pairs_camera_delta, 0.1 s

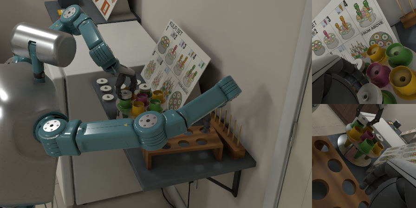R 155 73 1627, -3 85 53, -50 -47 72, 48, tips 15 15 124, 21 78 125, 4 78 125. L -116 -43 1779, -4 85 53, -67 38 -65, 43, tips 14 -18 124, 21 -76 125, 4 -76 125. Base. Camera 1055, 3 -85 -53

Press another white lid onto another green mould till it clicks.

R: position x=+0 y=+0 z=+0 grip=-1 thumb thumb_x=+0 thumb_y=-1 thumb_z=+0 index index_x=+0 index_y=-1 index_z=+0 | L: position x=+0 y=+3 z=+1 rotation rx=+1.5 ry=+0.1 rz=-0.1 grip=-15 thumb thumb_x=+1 thumb_y=-22 thumb_z=-5 index index_x=-1 index_y=+15 index_z=-3 middle middle_x=+1 middle_y=+9 middle_z=-2 | base forward=+0 left=+0 turn_left=+0.0
